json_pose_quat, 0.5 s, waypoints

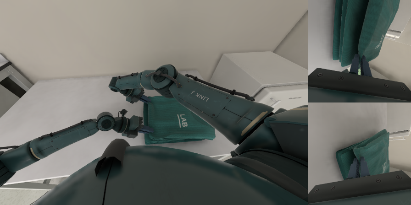R 523 -113 88, -13 -72 -68, -13 -67 73, 8. L 329 -71 88, -14 -79 -60, -10 -59 80, 8. Base. Head -17 49. Camera 104 -23 560, 63 -19 -75, -30 -96 0
{"right": {"position": [0.523, -0.113, 0.088], "rotation": [0.395, 0.914, -0.086, -0.036], "gripper": 0.008}, "left": {"position": [0.329, -0.071, 0.088], "rotation": [0.447, 0.891, -0.076, -0.041], "gripper": 0.008}, "base": [0.000, 0.000, 0.000], "head": [-0.300, 0.850]}

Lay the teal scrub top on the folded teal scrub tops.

{"right": {"position": [0.524, -0.101, 0.085], "rotation": [0.402, 0.911, -0.085, -0.037], "gripper": 0.007}, "left": {"position": [0.331, -0.059, 0.086], "rotation": [0.459, 0.884, -0.081, -0.042], "gripper": 0.007}, "head": [-0.298, 0.850]}
